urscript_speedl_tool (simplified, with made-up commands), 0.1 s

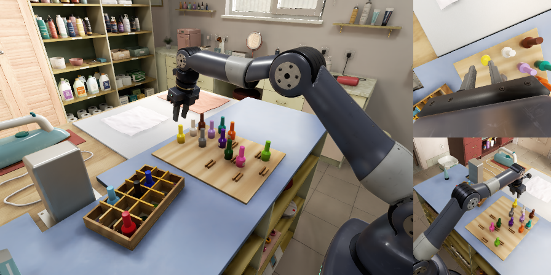R -92 366 770, -20 96 18, 69 1 73, 30. Base. Camera 492, 1 51 86, 100 -2 0

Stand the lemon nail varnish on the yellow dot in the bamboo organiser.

speedl(in_tool([0.000, 0.016, 0.038, 0.00, 0.00, 0.00]), a=5)
rq_move(184)
set_base([0.000, 0.000, 0.00])
